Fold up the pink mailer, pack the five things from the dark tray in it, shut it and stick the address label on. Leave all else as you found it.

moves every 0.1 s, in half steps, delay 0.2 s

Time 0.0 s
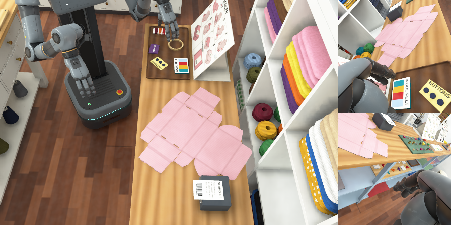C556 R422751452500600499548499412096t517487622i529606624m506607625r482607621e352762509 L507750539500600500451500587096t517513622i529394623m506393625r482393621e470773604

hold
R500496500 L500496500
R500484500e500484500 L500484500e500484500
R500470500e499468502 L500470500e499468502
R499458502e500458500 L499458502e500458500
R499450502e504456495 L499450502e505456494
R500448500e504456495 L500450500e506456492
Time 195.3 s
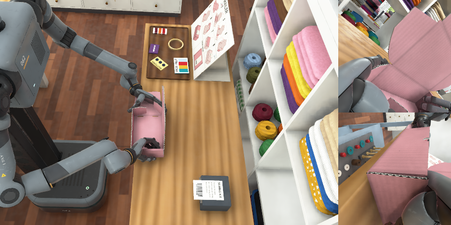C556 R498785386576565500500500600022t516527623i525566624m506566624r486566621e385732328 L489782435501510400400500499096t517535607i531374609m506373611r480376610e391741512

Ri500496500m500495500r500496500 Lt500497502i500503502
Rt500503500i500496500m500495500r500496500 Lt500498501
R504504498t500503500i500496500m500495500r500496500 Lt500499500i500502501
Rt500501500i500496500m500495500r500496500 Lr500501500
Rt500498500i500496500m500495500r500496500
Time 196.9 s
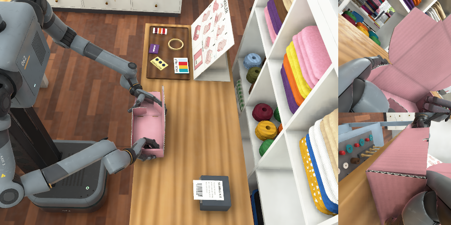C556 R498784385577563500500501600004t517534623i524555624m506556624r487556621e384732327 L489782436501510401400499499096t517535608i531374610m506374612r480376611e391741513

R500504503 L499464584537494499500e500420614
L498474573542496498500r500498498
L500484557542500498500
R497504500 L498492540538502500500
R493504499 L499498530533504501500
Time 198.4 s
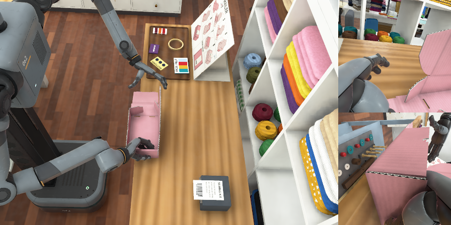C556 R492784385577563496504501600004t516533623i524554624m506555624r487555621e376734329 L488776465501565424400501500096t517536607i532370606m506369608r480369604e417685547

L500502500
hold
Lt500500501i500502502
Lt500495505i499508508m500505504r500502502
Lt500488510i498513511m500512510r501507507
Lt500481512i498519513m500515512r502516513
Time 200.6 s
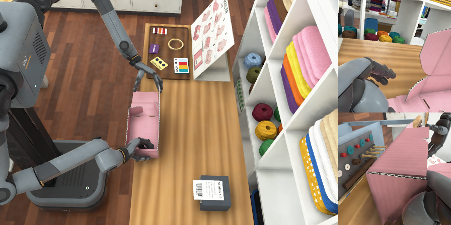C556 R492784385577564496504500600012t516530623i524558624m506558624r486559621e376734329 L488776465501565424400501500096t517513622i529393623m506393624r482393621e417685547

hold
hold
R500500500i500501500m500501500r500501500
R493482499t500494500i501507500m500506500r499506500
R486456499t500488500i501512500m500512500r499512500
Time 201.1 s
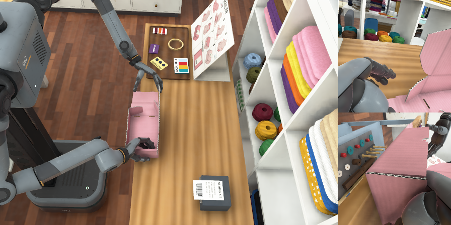C556 R492784385577564496504500600026t517525623i525567624m506568624r486568621e376734329 L488776465501565424400501500096t517513622i529393623m506393624r482393621e417685547

R482440500501500511500t500486500i501514500m500514500r499512500e490490490
R481434505501498527500r499509500e512486482
R482436509502494542500e548478472
R485440516502492558500e581474470
R493458538500494557500
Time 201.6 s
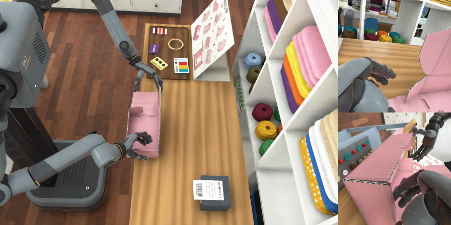C556 R488773385571570497504500600054t517512623i527582624m506583624r484582621e375731327 L487776464501565424400501500096t517513622i529393623m506393624r482393621e417685547

R503480567501498547500
R510506580500500538500
R512524577501498534500
R514550550501498527500
R515572520499500520500
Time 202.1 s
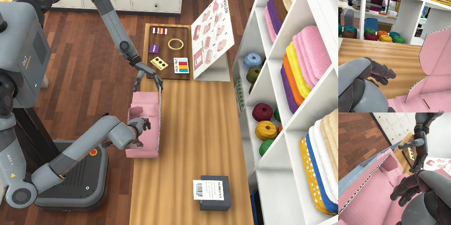C556 R485766398533594500500500600057t517510623i527583624m506584624r484583621e398730328 L488776464501565424400501500096t517513622i529393623m506393624r482393621e417685547

R512574504500500513500
R507562501502500507500
R503550500502500504500
R502538501
R503524500
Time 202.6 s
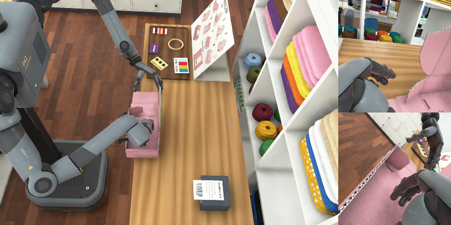C556 R488783405516599500500500600057t517510623i527583624m506584624r484583621e408732336 L488776464501565424400501500096t517513622i529393623m506393624r482393621e417685547

R501522496
Ri500502501
hold
Ri500503501 L504502498t500499500i500501500m500501500r500501500
L499510476t500496501i500502501
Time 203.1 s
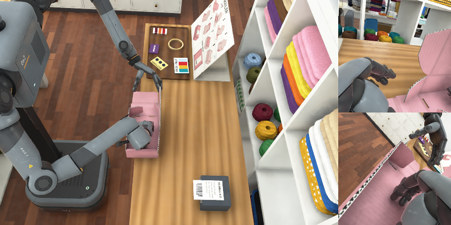C556 R488786406516599501499499600057t517509623i527582624m506584624r484583621e408733337 L487776464501565424400502500096t517513622i529393623m506393624r482393621e417685547

Ri500504501 L492520447500498500500t500497501i500503501m500504500r500504500
Rt500501501 L492524440m500503500
L498518452t500497501i500503501m500501500r500500499
Ri500505500 L501510473m500503500r500502500
L502504488t500496501i500502500m500501500r500501500
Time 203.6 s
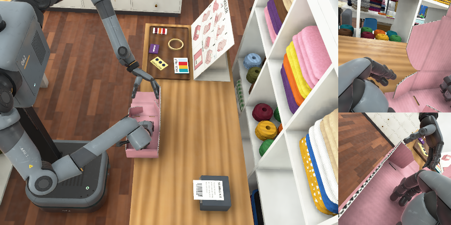C556 R488786405515599502499498600056t517510623i527582625m506584624r484583621e408733337 L485779456502565424400502499096t517510623i529396624m506396624r482397621e423687543

L502502494t500496500i500505500m500505500r500505500
L503502493t500493501i500503501m500501500r501506500
Ri501506501 L503502493t500484503i500508503m500504501
L502502494t500473502i499514503m500506501
L502502494t501473501i499515503m500507501
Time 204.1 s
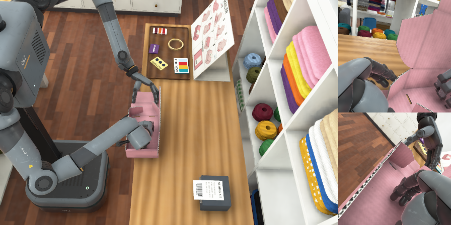C556 R488786405515599501499499600056t517510624i527582624m506584624r484583621e408733337 L485780452502565424400502499088t517505624i528401625m506400624r483400621e426688541

Rt499499499 L502504494t501477498i499514501m500506500
L502504494t500494500i500505501m500501500
Ri501507500 L502502494t499513498i500505496m500513499r501516500
L501502493t499521498i500498495m500506499r501511500
L502502491t500511498m500510499r501512500
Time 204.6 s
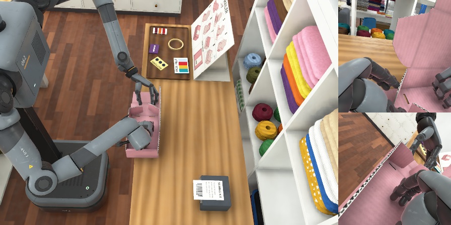C556 R488786405515599502499498600056t517510623i527582625m506584624r484583621e408733337 L485780450502565424400502499043t518471625i527416628m506407625r483403621e427688540

L503502487t500508499i500496496m500500499r500501500
Rt500499501i501508500 L504502485t500501499i500500498m500501500r500501500
L505502484i500503501m500500501r500501500
L505502484t500499500i500504502m500501500r500501500
L505502478t500496500i500504502m500501500r500502500
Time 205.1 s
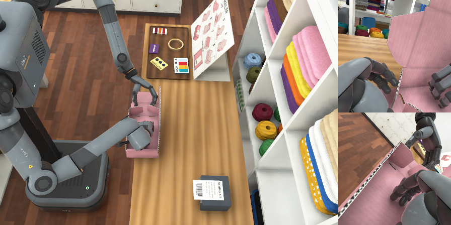C556 R488786405515599502499498600056t517510623i527582625m506584624r484583621e408733337 L484780447502565424400501499058t517490624i527414622m506416624r484417621e429688539

L504502470t500489500i499507501m500503500
L504504460t501483498i499510500m500505499
R501524498t500498500i501509499 L505504453t500502500i500500501m500501500
L506502448t500509500
L505502450t500513501i501493500
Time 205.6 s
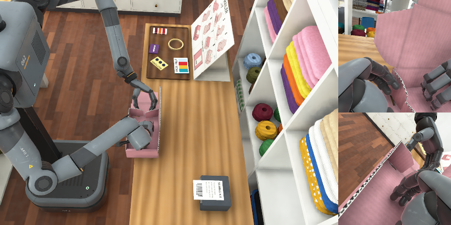C556 R488786405515599502499499600056t517511624i527582625m506584624r484583621e408733337 L484780440502565424400502499041t517479623i526423624m506420624r484419621e433689534

L503500493t500509501i500495500
L501498550t500506501
Rt499498500i500504501 L497496586t500504500
L496498597499498502500t501503500i500498500
Ri500503501 L476500584491490495500t501490499i500505499m500502499
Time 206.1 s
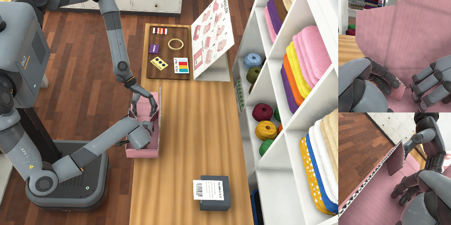C556 R488786405515599501500499600058t517511624i527587624m506584624r484583621e408733337 L484779434502565424400502499055t517490624i527418625m506419624r484419621e436688532

Rt499498500 L447502565482480488500t500500499i500500499m500499500
Ri500503500 L421502549472468480500t500499500i500501500m500499500e384554545
L407502535463462475500t500501500e395560525
L401508523459458472500t500498500e409574504
Ri500502501 L402516513459456472500t500501500i500499500m500498500r500498500e423590484
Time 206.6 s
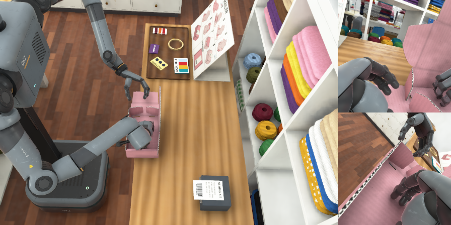C556 R488786406515599502499499600058t517509624i527585625m506584624r484583621e408733337 L473778457518555419402509484055t517490623i527418624m506419624r484419621e411693547

Rt499499500 L423540499465458477500i500498500m500497500r500497500
L454564483474460484500t500501500i500499500m500499500r500499500
Ri500503500 L477580468483464489500t500503500i500496500m500497500r500497500
Rt500505500i500499500m500499500 L493584461486468491500i500497500r500497500
Rt501510500i500496500m500497500 L519568454491478495500
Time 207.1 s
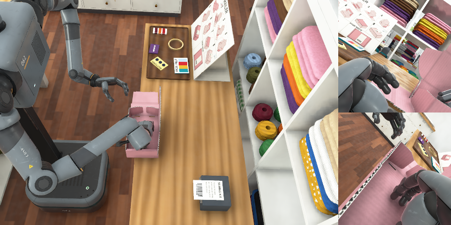C556 R488786406516599502499498600059t517509624i527584625m506584624r484583621e408733337 L452784460558521422419519445057t517490623i527417625m506417624r484417621e392717542

Rt501513500i500494500m500496500 L546546447497490497500e521552427
Rt501511500m500498500 L562526458e535526451
Rt501508500i500494500 L567510477
Rt501505500i500495500m500501500 L549488494
Rt501503500i500496500m500502500 L520466498
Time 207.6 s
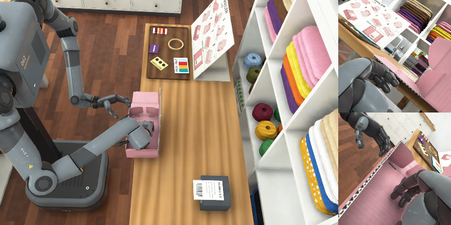C556 R488786405516599502500499600055t516511624i527585625m506581624r484583621e408733337 L459799449572512431430519431062t517492623i527414625m506414624r484414621e393736521

Rt501502500 L505454497
Ri500497500 L503450490
Rt501502500i500498500m500501500 L504456488508504496500
L508462491517510488500i500498500e516482521
Rt500501500 L513474500529516480500i500498500e525476523
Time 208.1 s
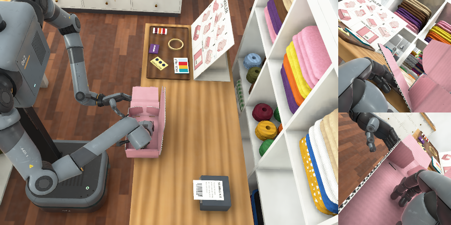C556 R488786406515599501499499600057t516510624i527584624m506582624r484583621e408733337 L465791447571514431430518431061t517492623i527416625m506414624r484414621e395733525

L517482511543522473500i500498500
L519486518548524469500
L520490519548524467500
L521492515545522464500
L523492513543518460500
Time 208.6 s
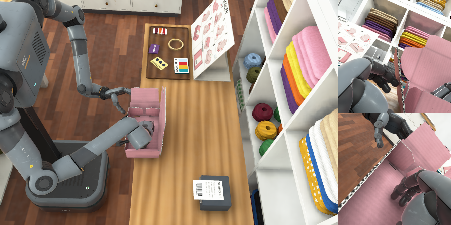C556 R488786406515599501499499600057t516510623i527584624m506583624r484583621e408733337 L467784447565522427427546449062t517493623i527414625m506414624r484414621e400726532

L524492512543518460500e526478509
L524490512543518460500e528474510
L525486510543516460500e525474510
L525486510543516460500
L525484510543518460500
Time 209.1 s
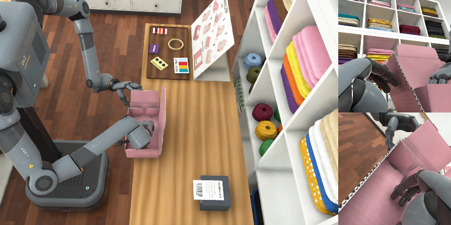C556 R488786406516599501500499600057t516510623i527584624m506583624r484583621e408733337 L472781452560532427449586495062t517493623i527414625m506414624r484414621e407719535

L525482510543518460500
L526478509543518460500
L526476509542516462500
L519482505530512473500
L510494500
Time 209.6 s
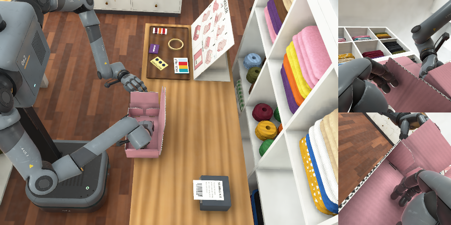C556 R488786406516599501500499600057t516510623i527584624m506583624r484583621e408733338 L478776455562537431487592538062t517493623i527414625m506414624r484414621e412711539

hold
hold
L513492474513498500500t500501500i500498499m500499500r500499500
L523482449525496497500t500503500i500496499m500497500r500498500e511478506
L526482439528498500500i501494500m500496500r500497500
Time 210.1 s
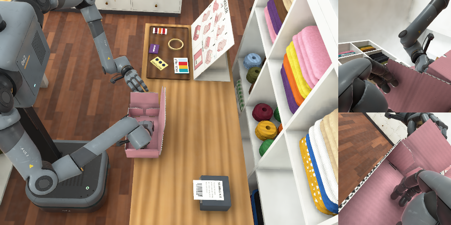C556 R488786406516599501500499600057t516510623i527584624m506583624r484583621e408733338 L480773455563539433501586550062t517493623i527414625m506414624r484414621e413707540

L524492442526502503500t500501500i500496500m500499500r500499500
L522504451525506507500
L520516457525510510500t500497500i500502500m500503500r500502500
L521518465526510513500t500495500i500504500m500501500r500503500
L519520474529508516500t500487500i499509501m500503500r500505500
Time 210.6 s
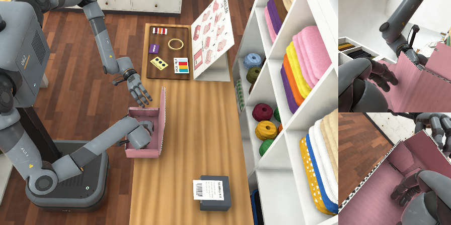C556 R488786406516599501500499600057t516510623i527584624m506583624r484583621e408733338 L486771442562554443500572569067t517495623i527410624m506412624r484412621e417704540

L516520480537508515500t501476498i499515500m500507500
L514520483543508514500t502473496i499517499m500509499r500505500
L511522483547506515500t501483496r500505500
L511524483548504514500t500505500i500499500m500501500r500502500
L512526489545502511500t501501500i500501500r501506500
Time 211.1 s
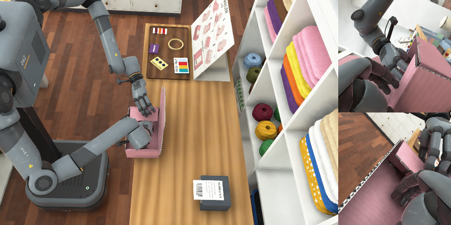C556 R488786405516599501500499600055t516511623i527586624m506581624r484581621e408732337 L488775435550576458500548588044t517479623i527419625m506419624r484417621e423702537

L512524492540498504500t502498501m500500501
L508520496536498501500i500503500
R499522494497500500500 L504516501531498500500i500504500m500502500r500502500
R501522496 L505512504527498499500t500496500i500504500m500502500r500502500
L505512504521498499500t500496499i500504500m500502500r500503500
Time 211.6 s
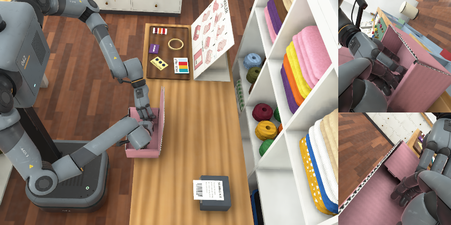C556 R488786406516599501500499600057t516510623i527585624m506583624r484583621e408733338 L489780434543590490500511599041t517479623i526421624m506421624r485425621e418717530

L503510503516500500500t500496499i500505500m500502500
R501522496 L502510504512500502500m500501500r500503500
L503508505507500501500t500498500i500505500m500501500
L503508505t500498500r500502500
L504506508500500500500i500505499
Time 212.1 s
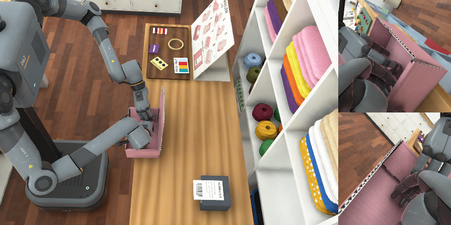C556 R488786405516599501500499600055t516511623i527585624m506581624r484583621e408733337 L489781435543590505499495600031t517473622i526423625m506426624r485428621e420718527

L505502509497500500500t500498500i500505499m500501500r500502500
L505500509492500501500
L504498508490500500500i500505500
R501522496 Lt500499500m500501500
Lr500501500
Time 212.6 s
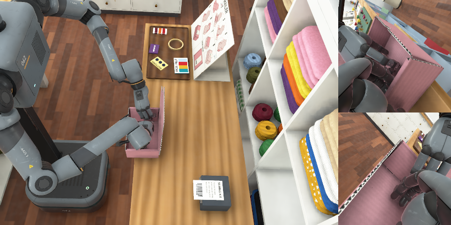C556 R488786406516599501500499600057t516511623i527585624m506583624r484583621e408733337 L489782437543590503499497600028t517470622i526425625m506428624r485431621e419718528

Lt500499500i500506499
L504504501t500499500m500502500r500501500
L504504501499500502500t500499500
Lt500498500i500506499r500501500
Lt500497499i499506499m500502499
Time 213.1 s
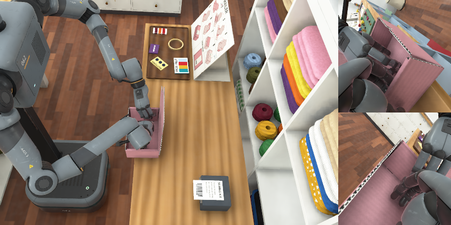C556 R488786406516599501500499600057t516510623i527585624m506583624r484583621e408733338 L489781437544590501499499600025t517469622i526426625m506429624r486433621e419717529

Lt500496499i499507499r500501500
Lt500496499i499507499m500502500r500501500
Lt500496499i499507499m500502500
Lt500495499i499508499m500502500r500501500
Lt501494498m500503499r500501500
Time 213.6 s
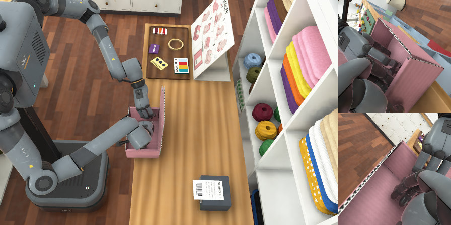C556 R488786406516599501500499600057t516510623i527585624m506583624r484583621e408733338 L489781437543590501499500600019t517465622i526429625m506431624r486434621e419717529

Lt501493498i499509498m500503499r500502500
Lt501492498i499510498m500504500
Lt501491497m500504499
Lt501490497i499511497m500504499
Lt501488496i499512497m500505499r500501500
L505502504494502501500t501487496i499513497
L503500505487502500500t502486495
L503500505484500500500t502485495i499514497m500506498r500504499
L505498507484500500500t502484494i499515496m500507497r500505498
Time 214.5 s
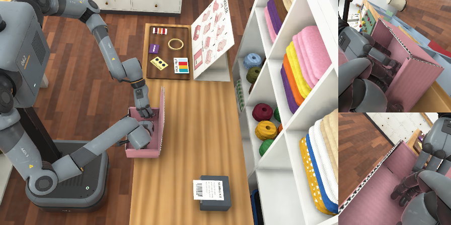C556 R488786406516599501500499600057t516510623i527585624m506583624r484583621e408733338 L489781437543590499499501600016t517463622i526430625m506433624r486436621e419717530

L505498504489500501500t502483494i499516496
L505498504t503483493i499516495m500508497
Lt503482492i499516495m500508497
Lt503481492i499517495m500509497
Lt503480492
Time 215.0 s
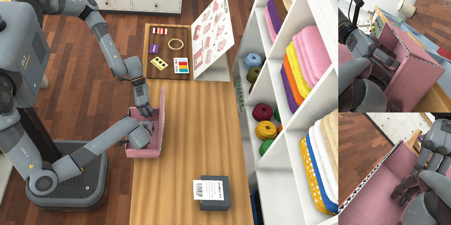C556 R488786406515599501500499600057t516510623i527585624m506583624r484583621e408733338 L489781438543590490500512599014t517462622i525431625m506433624r486436621e417715532

Lt503479491i499518494
Lt504478490m500510496
hold
Lt504476489i498519493r500506498
hold
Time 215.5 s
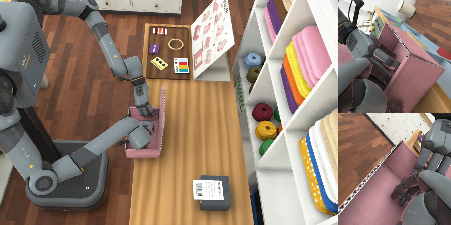C556 R488786406515599501500499600057t516510623i527585624m506583624r484583621e408733338 L489781438543590490500512599012t517462621i525433625m506434624r486436621e417715532

Lt504476488i499517494m500509497
Lt504476488i499515495
Li499512496r500506498
Lt502488495i500506498m500503499r500503499
Lt500500499i500500499m500500499r500499500
Lt500501500i500499500m500499500
Lt500501500i500498500m500498500r500498500
